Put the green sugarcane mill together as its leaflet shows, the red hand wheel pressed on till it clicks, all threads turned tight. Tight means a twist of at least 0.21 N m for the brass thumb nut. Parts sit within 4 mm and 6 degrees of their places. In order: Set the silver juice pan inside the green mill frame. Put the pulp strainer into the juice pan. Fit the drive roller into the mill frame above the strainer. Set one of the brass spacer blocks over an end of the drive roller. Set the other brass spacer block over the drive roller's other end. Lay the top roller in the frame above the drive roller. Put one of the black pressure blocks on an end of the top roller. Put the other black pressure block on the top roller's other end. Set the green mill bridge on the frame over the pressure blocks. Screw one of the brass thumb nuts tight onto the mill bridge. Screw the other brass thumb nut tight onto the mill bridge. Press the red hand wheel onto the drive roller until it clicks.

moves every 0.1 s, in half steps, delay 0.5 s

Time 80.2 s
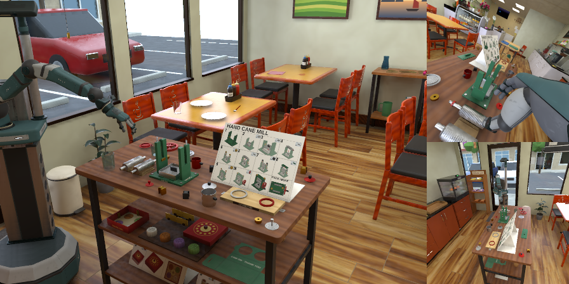C521 R392670712521595522582495444055t515512624i524582625m507582625e270590731

R504558486
R498532488
R496516487
hold
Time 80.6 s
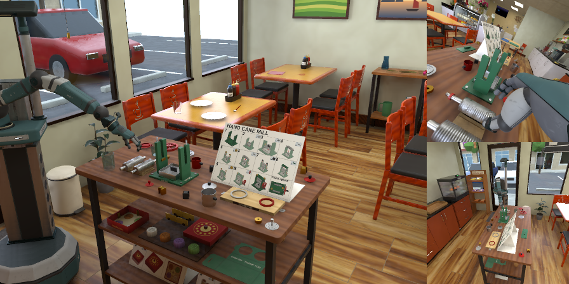C521 R397692711522595523582495442055t515512624i524582625m507582625e278604729

R493500491502500498500
hold
hold
R491500489
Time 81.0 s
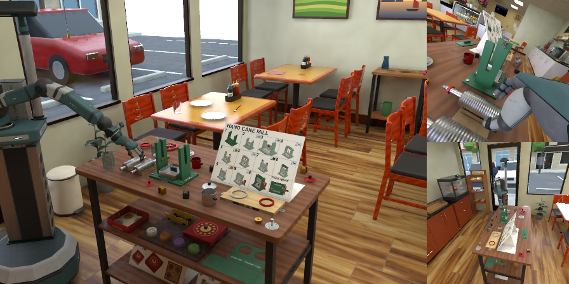C521 R399701710523595523581495442055t515512624i524582625m507582625e281610729

hold
R497506494500498500500
R506516499500496500500
R518528504500494500500
R525536509500494500500
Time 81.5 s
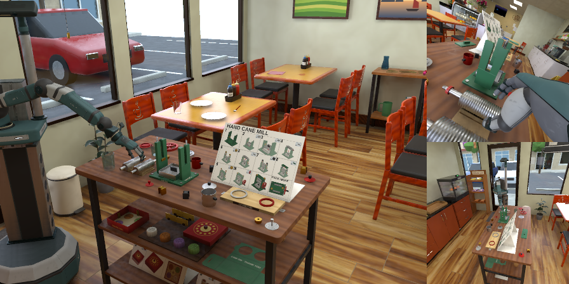C521 R399701710523594524581495442055t515512624i524582625m507582625e281610729

R521540509500494500500
R511540506
R502536500500496498500
R495528495
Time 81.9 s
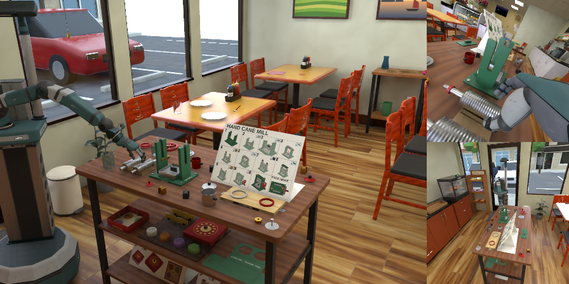C521 R402704711522595523582495443055t515512624i524582625m507582625e283615729

R491518491
R489506490
hold
hold
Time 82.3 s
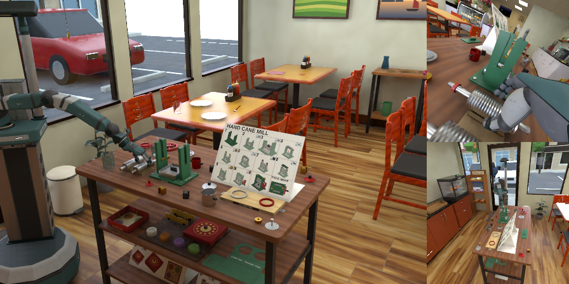C521 R407712714521595523584495446055t515512624i524582625m507582625e286627730

hold
Rt500513500i500488500m500488500
hold
R489500492t500512500i500488500m500488500
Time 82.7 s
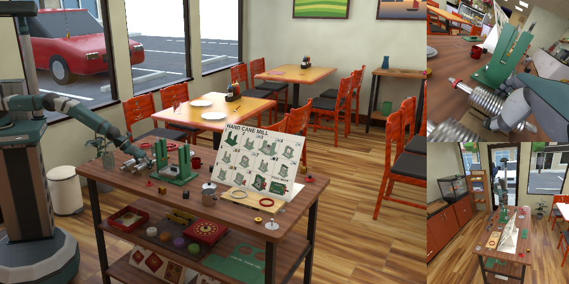C521 R407715714522595523584494446055t515512624i524582625m507582625e287629730

Rt500501500i500501500m500499500
Rt502518496i499493498m500494497
Rt503535489i498485496m499486494
Rt505546481i498478493m499480491
Rt505544482i498478494m499480492
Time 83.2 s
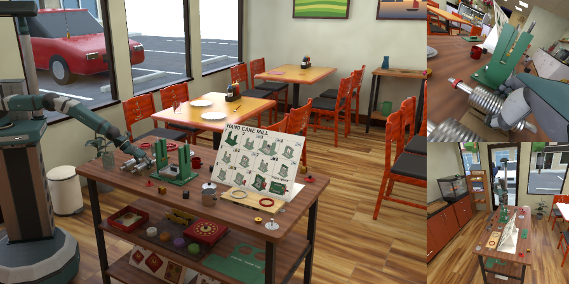C521 R407715714522595523584494446041t515518625i524574625m507573626e287629730

Rt505545481i498476493m499478491
hold
Rm499478492
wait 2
R491484491
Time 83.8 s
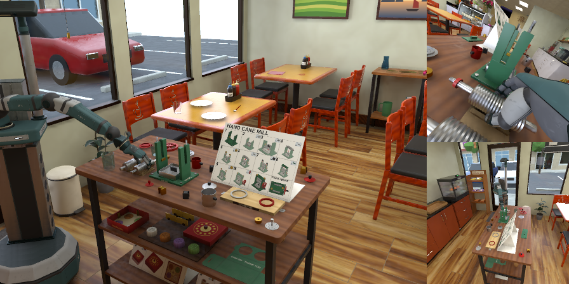C521 R407715714521595523584495446038t515520624i524573625m506572625e287629730

R491468491
R489442492504504499500
R485420494510508497500
R476416495514514498500
R474442495520518501500
R476460495522522501500
R476468497522522501500
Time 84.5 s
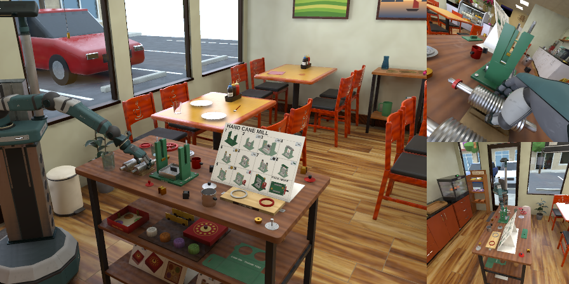C521 R407712715521595524583496445038t513520624i524573625m506573626e286625730

R476466499520520501500
R474466499520520501500
R474468499520522501500
R476468497520522501500
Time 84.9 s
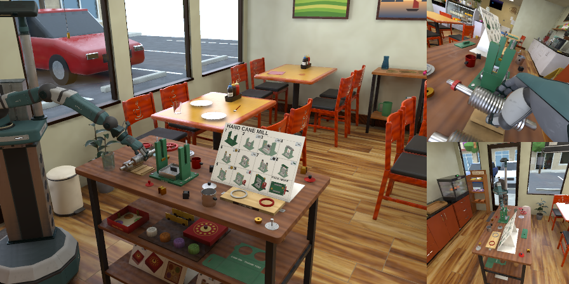C521 R404701716525591533575504434038t512520624i524573625m506573626e283615731

R476468499520522501500
R476468499520522501500
R476468499520522501500
R474468499520522503500t511544481m499476490
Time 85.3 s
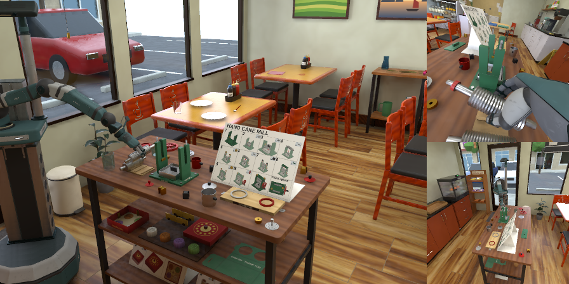C521 R401696718530586541563515424038t511520624i524573625m506573626e281609731

R474468499520522503500
R476468499520522503500
R476468499518522502500
R476468499518522500500
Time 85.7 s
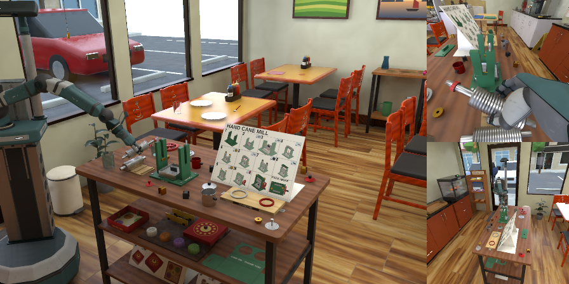C521 R399691720537580547549526417038t510521624i524573625m506574626e279603732

R476470501518522500500
R476470501518522502500
R476470501518522502500
R476468499518524502500
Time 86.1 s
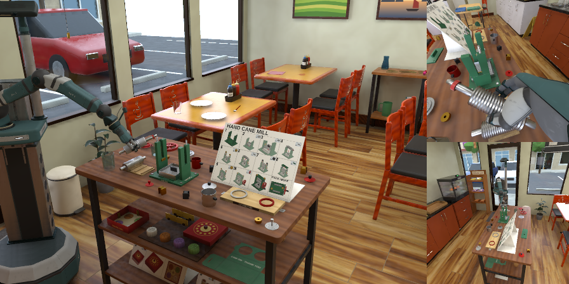C521 R396686722544574551534539414038t512521624i524573625m506574626e276598733

R474470501518524502500
R476468501518524502500
R476468501518524502500
R478468501518524502500
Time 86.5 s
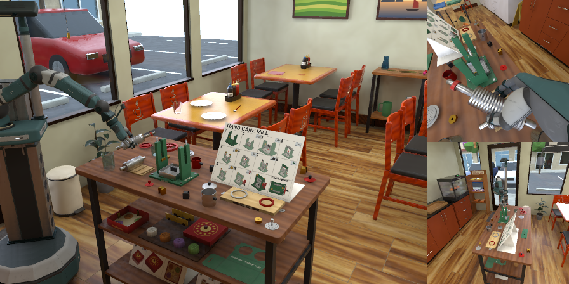C521 R393681724552568552519550415038t512521624i524574625m506574626e273593735

R475470503516522502500
R475470503516522504500
R475470503516524504500
R477468503516524502500
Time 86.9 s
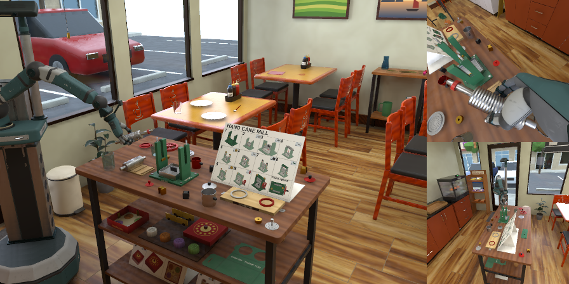C521 R390676726561562549502561421038t512522624i524574625m506574626e270589736

R475470505516524502500
R477468505516524504500t510542482i497474492m499474489
R477468503516524504500
R477468503516524504500
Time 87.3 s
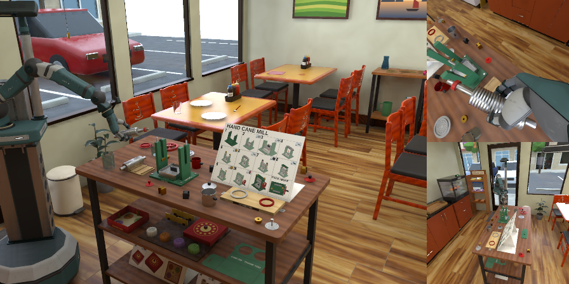C521 R387671728568559545487569429038t512522624i524574625m507575626e267585738

R475468505516526504500
R477468507514524504500
R477468505514524504500
R477472503514524504500
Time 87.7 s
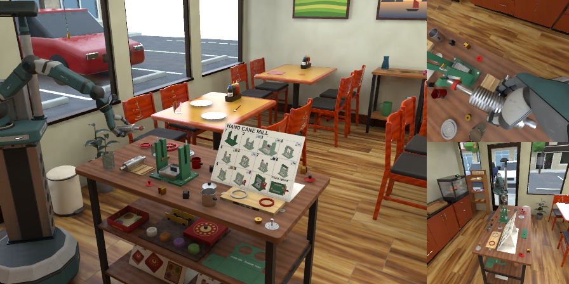C521 R384666730574556538473576441038t513522624i525575625m507575626e264582739

R482476502510518501500
R484478502508512501500
R486484498506508501500
hold
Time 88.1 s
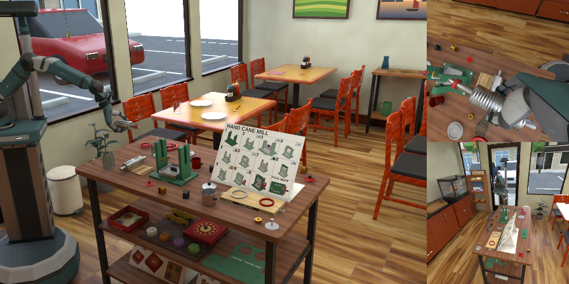C521 R381661732578555529460580455038t514522624i525575625m507575626e261579741

R491492495
hold
hold
R491492493t506541483i496473492
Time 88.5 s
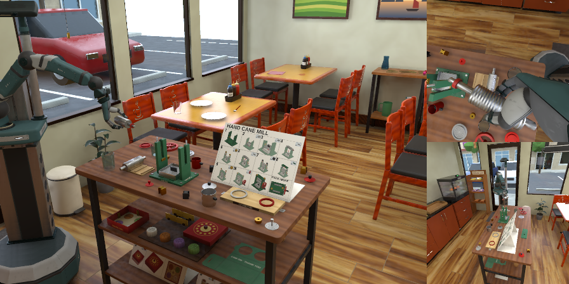C521 R380658734581555523455581464038t515522624i525575625m507575626e260577742

hold
hold
R489492492
R487490490
R485490488
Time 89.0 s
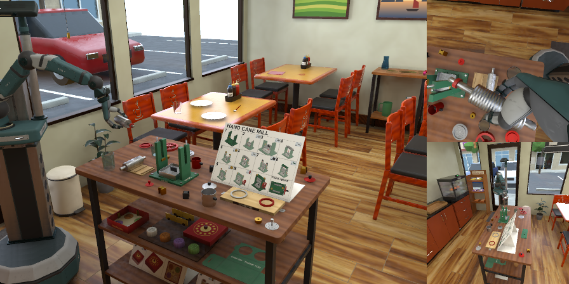C521 R380658734581555522454582464038t515522624i525575625m507575626e260577742

R487490488
hold
Rt505541483
hold
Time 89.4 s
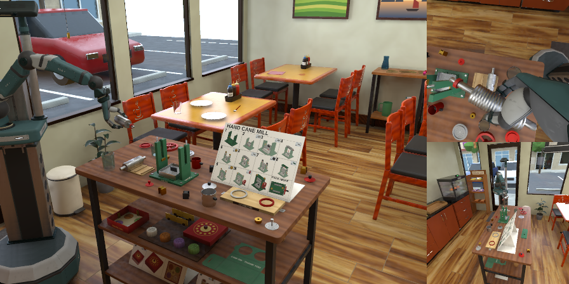C521 R380658734580555522454581464038t515522624i523576625m507575626e259577742

B501500500
B505500502
B513500505
B523500507
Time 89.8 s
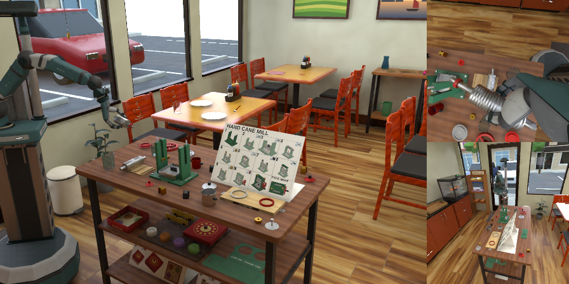C521 R379658733581555522454581464038t515522624i523576625m507575626e259577742

B532500505
B541499505
Rt505540483 B548499508
B555499514
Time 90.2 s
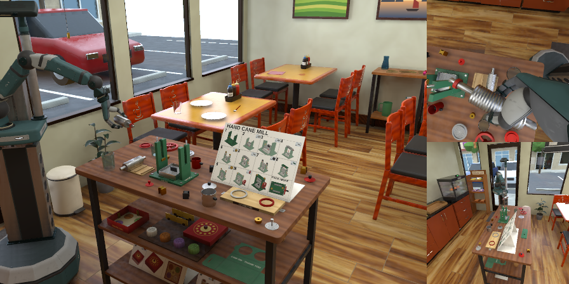C521 R380658735580555524455581463038t514523624i523576625m507575626e260577741

B560499519
B565499522
R491492493 B568499525
B570500528
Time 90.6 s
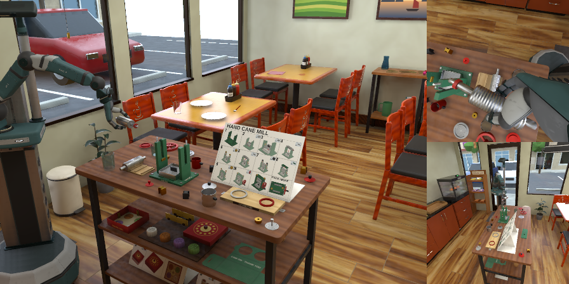C521 R386658727579555528457581461038t514523624i523576625m507575626e265577728

B571500530
B571500531
B569500531
B566500532
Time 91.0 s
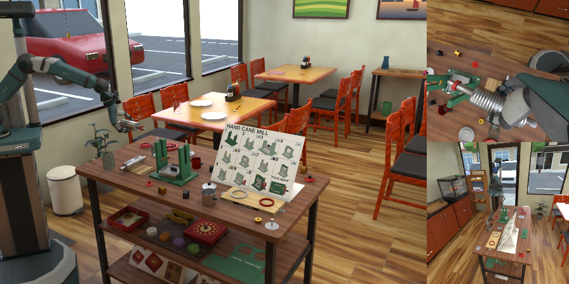C521 R395658714577555533460581458038t512523624i524575625m507576626e275577706

B561500530
R486482496500500498500t508542482i498474493m498474490 B556500527
B550500524
B542500521
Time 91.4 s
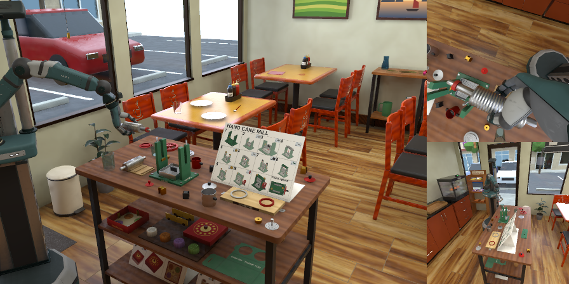C521 R406658701573555540464582455038t512523624i524575625m507576626e291580685

B533500517
R496490503 B525500513
B516499508
hold
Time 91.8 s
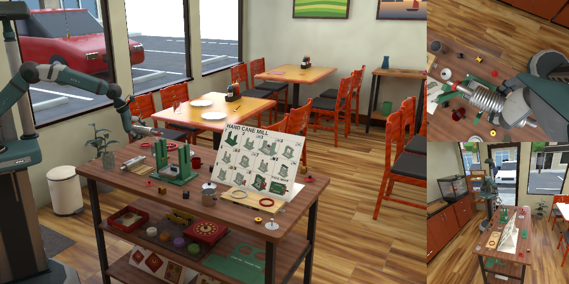C521 R416658693570555546467582453038t512524624i524576626m506576626e303580668

hold
hold
R494490497
hold
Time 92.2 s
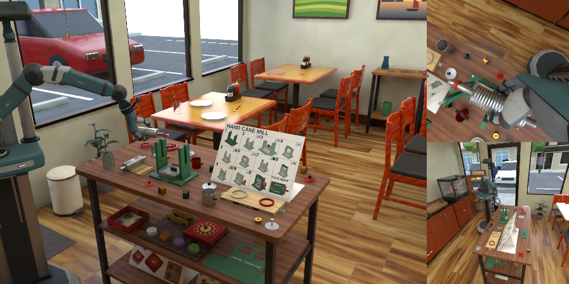C521 R421658691568555548469582451038t512524624i524576626m505576626e309581661

hold
hold
hold
hold
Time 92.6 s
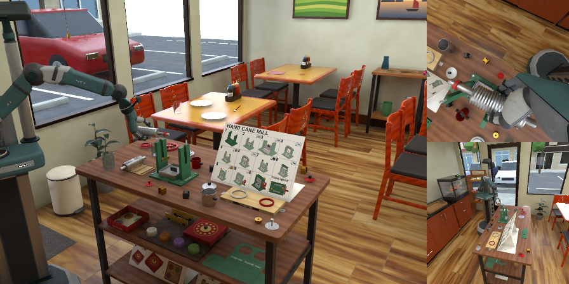C521 R421658691568555548469582451038t512524624i524576626m505576626e309581661

B501500501
Rt507540482i497472492m500473489 B510500507
B524500518
B537501530
R499494496 B540502536
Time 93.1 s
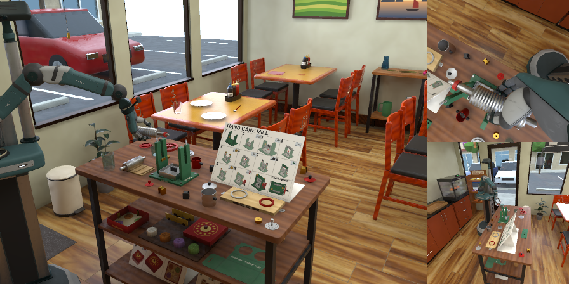C521 R421658691568555548469582451038t512524624i524576626m505576626e309581661

B532501529
B516501516
R492488497
hold
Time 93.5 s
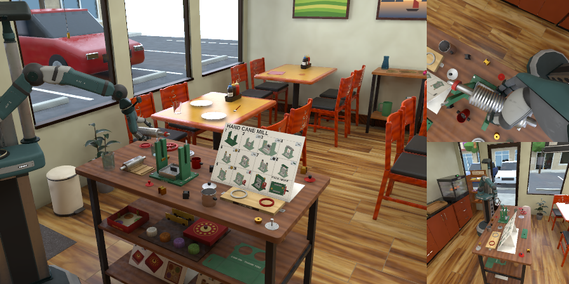C521 R424658689567555550470582451038t511524624i525576626m507577626e314580656

hold
hold
hold
hold
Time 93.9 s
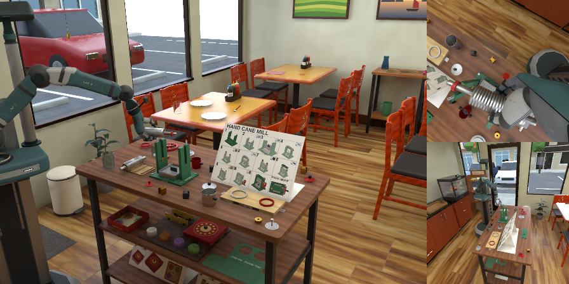C521 R428659692564555554473582449037t511524623i525576626m507577626e319581653

hold
hold
R500490498 B500500500
R504488501500502500500
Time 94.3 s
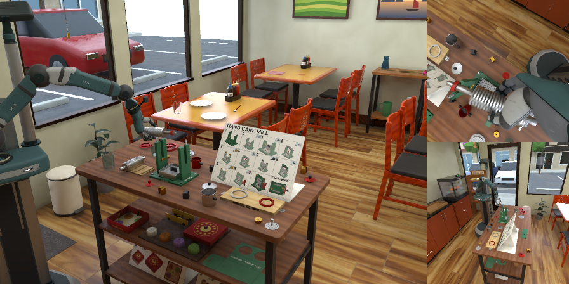C521 R428658692564555554473582449037t511524623i525576626m507577626e319581652

R514486504502504502500
R521482507502506502500
R531480510502508502500
R539480511504510503500
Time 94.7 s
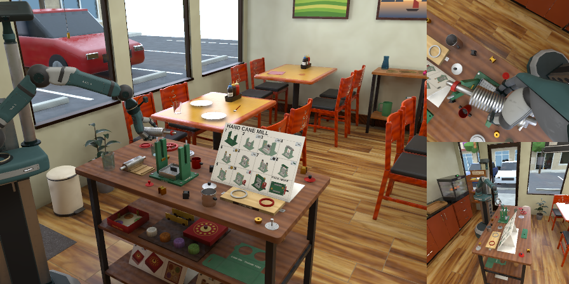C521 R428658691564555554473582449037t511524623i525576626m507577626e319581653

R547488514503512504500
R550498515503512504500
R543514514504512503500t509540483
R533526510504510501500
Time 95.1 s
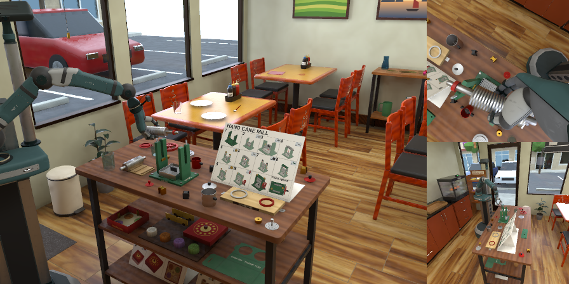C521 R432657693565555552470582450037t511524623i525576626m507577626e323585654

R519538507
R510542503
R502534500500502500500
R498518498
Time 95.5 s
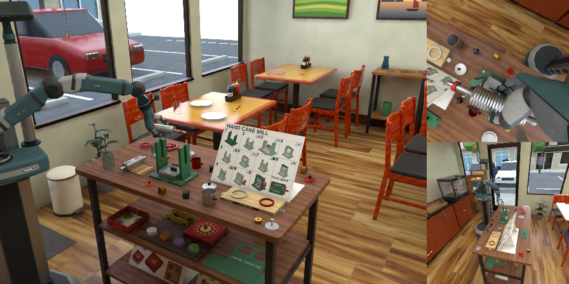C521 R443658696567557548463581455037t511524623i525576626m507577626e333600658

R496508497500500498500
R494500497
R494494497
hold
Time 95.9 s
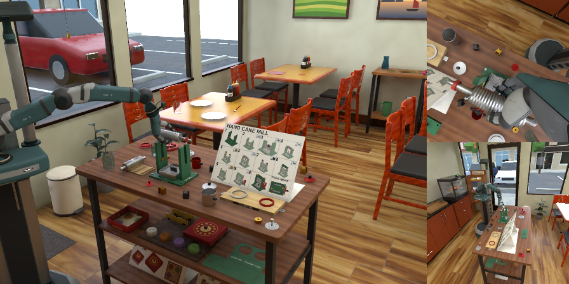C521 R448668698568557546461581457038t512524624i525576626m507577626e337609659

hold
hold
hold
R494490501
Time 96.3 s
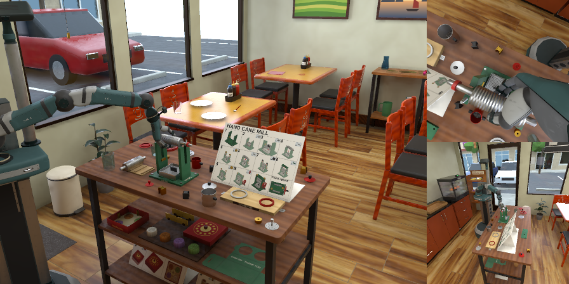C521 R448672698568557546461582457038t512524624i525576626m507577626e337609659

R496488503
R496488503
R496488501500500500500
hold
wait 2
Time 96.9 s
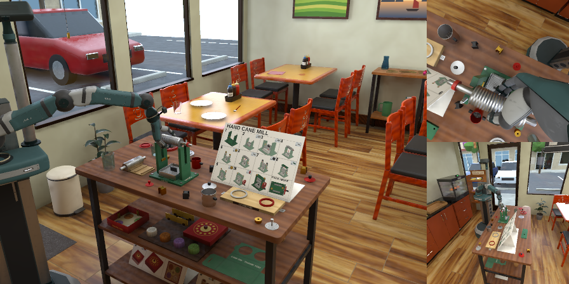C521 R448672698568557546461582457038t512524624i525576626m507577626e337610659

R495494495
R493498493500498498500
R493508493501498496500
R495516495
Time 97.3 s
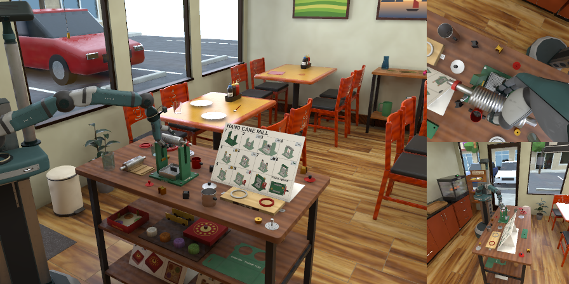C521 R448672699568557546461582457038t512524624i525576626m507577626e337610660

R495528495
R496538497
R494542497
R494542497
R494540497
